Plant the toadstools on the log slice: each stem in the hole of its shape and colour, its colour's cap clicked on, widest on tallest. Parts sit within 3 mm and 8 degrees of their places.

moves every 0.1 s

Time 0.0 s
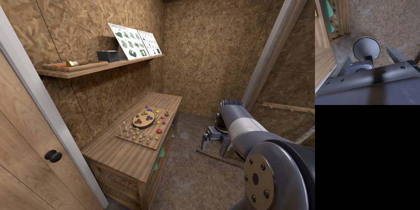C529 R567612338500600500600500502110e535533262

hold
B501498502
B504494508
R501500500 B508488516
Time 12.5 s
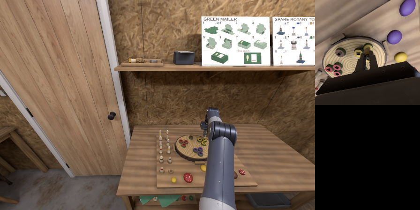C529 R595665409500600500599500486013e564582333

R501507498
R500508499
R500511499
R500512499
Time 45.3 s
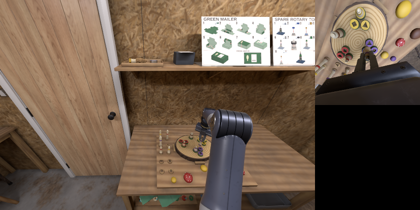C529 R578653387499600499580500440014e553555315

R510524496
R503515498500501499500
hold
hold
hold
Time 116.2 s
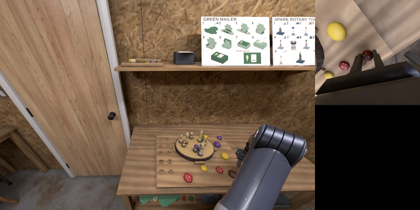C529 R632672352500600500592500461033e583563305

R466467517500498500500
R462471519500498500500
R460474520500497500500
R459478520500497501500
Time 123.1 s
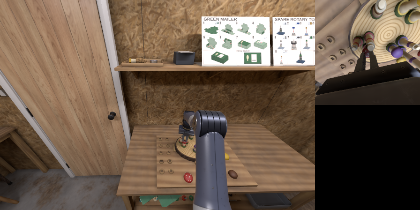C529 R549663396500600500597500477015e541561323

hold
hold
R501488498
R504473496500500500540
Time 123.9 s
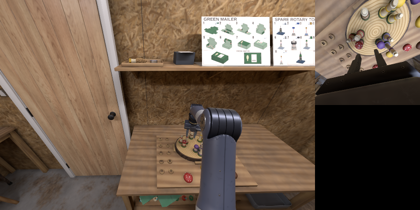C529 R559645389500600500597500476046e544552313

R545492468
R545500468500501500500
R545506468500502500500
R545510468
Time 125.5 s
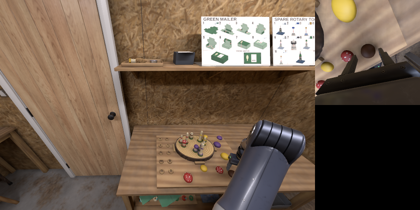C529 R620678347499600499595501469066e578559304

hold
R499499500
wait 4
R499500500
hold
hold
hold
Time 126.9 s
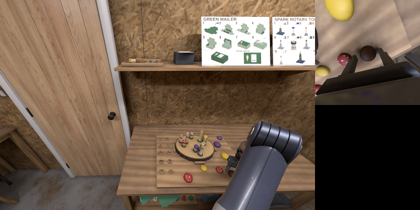C529 R620684346499600499595501469066e580562306

R499508499
hold
hold
R499499499500501500460
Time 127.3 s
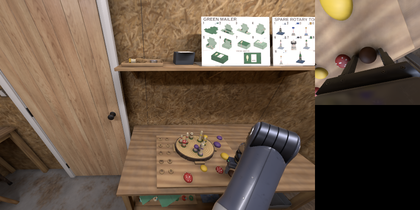C529 R620686346499600499595501469066e581563307

R499499499500501500460
R500499499500500500460
R500500500500499500460
R500500500500500500490
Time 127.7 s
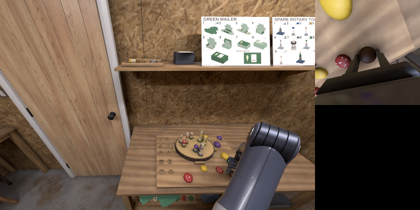C529 R620686346499600499595501469050e581563307

R499500500500500500490
R499500500500500500490
hold
R500500499
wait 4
R498487502
R495473506
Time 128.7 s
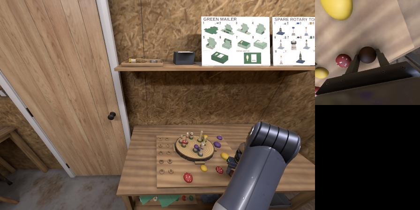C529 R619684346499600499595501468050e580562306

R487465517
R480465527
R476466533
R473468536
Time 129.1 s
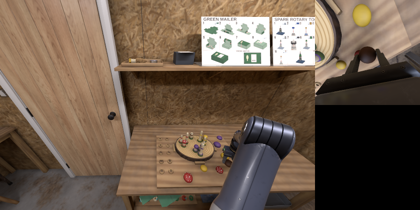C529 R612669357499600499595500468050e572556306

R471472538501500500500
R471474539
R471476540
R471478540500500500500
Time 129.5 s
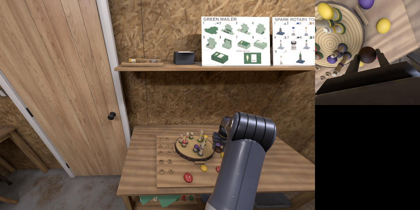C529 R600657375500600500595500468050e563556311

R471481540
R471482540
R469484542
R470486542
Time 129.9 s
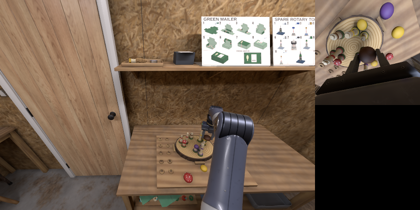C529 R586650393500600499595500468050e557561319

R470490542
R470495541
R472508538
R476521532
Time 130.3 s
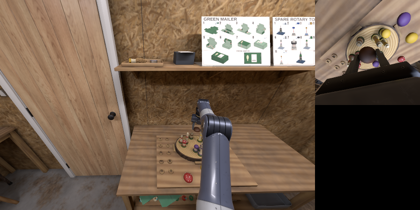C529 R573649411500600499595500468050e553573331

R486528520
R495526506
R500515499
R501504499
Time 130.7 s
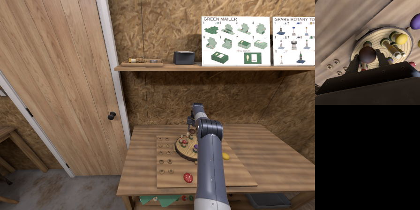C529 R569659417500600500595500468050e551580336

hold
hold
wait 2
R500499498
hold
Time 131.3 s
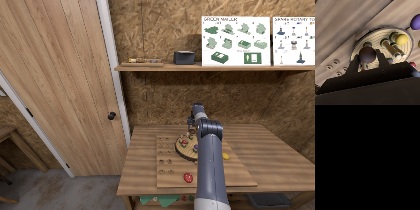C529 R569659417500600500595500468050e551580336

hold
R501499499
hold
hold
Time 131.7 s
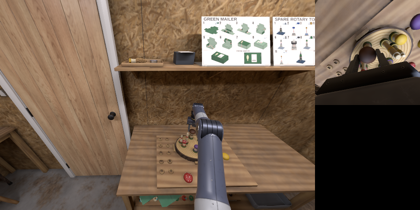C529 R570659416500600500595500468050e551580336

R500502499
R500505500
R500506500
R500506499
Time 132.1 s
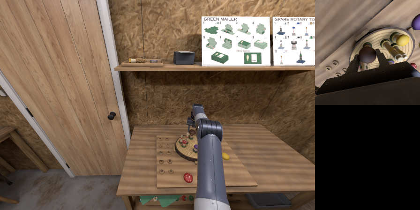C529 R570661417500600500595500468050e552581336

R501506499
R501506499
R500504499
hold
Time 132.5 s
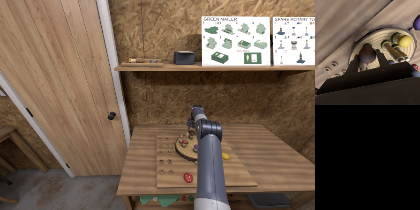C529 R570663417500600500595500468050e552582337

hold
R500501499500500500510
R500501499500500500508
hold
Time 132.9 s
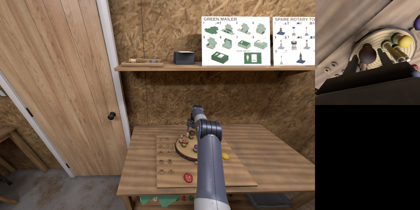C529 R570664417500600500595500468058e552582337

hold
R500492499
R500481499
R500479499500500500462
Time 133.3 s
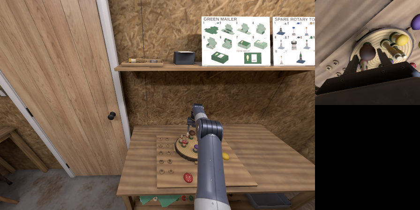C529 R570659417500600500595500468054e552581336

R500489499
R500497499
hold
hold
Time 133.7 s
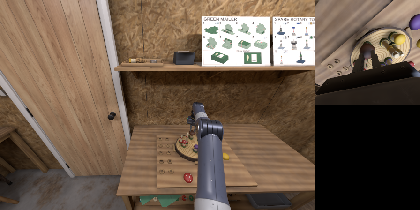C529 R570658417500600500595500468020e551580336

hold
R500502499
R500506499
R500509499
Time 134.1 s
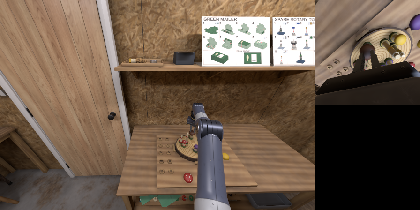C529 R570659417500600500595500468020e551580336

R500512499
R500514499
R500514498
R500510498
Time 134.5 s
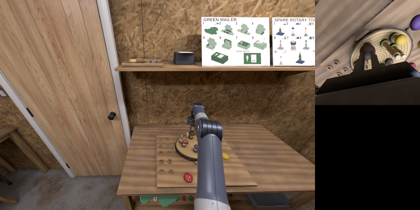C529 R570659417500600501595500468020e552581337

R500504498
R500501499
R500501499
hold
hold
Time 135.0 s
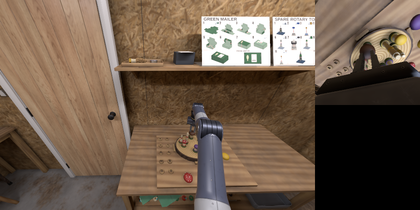C529 R570659417500600500595500468020e551580336

R500488498
R501475495500500500540
R502467482501499500500
R503469466500497500500
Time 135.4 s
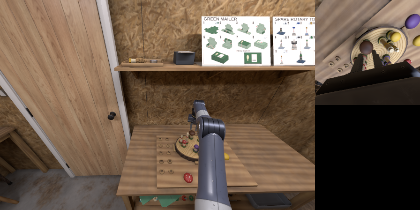C529 R570650413500600500595500469034e551574332

R505474455500496500500
R505483450500495500500
R505491448500495500500
R505497447499495500500
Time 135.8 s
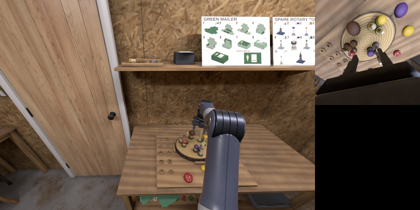C529 R572642393500600501597500476060e550555315

R505505448499495500500
R505511449499495500500
R505519451499495500500
R505527455500495500500
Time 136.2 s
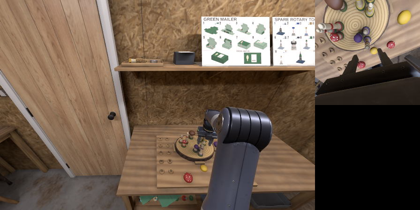C529 R575647371500600500599500483060e550545302

R504535463500495500500
R503541471500495500500
R502547480499495500500
R501548486499495500500
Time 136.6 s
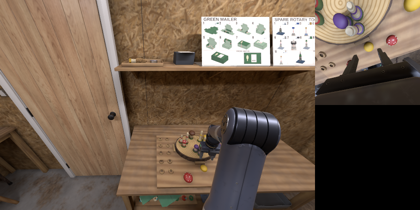C529 R576665358500600500600500491060e552546302

R501541493500497500500
R501529497
R500515499
hold
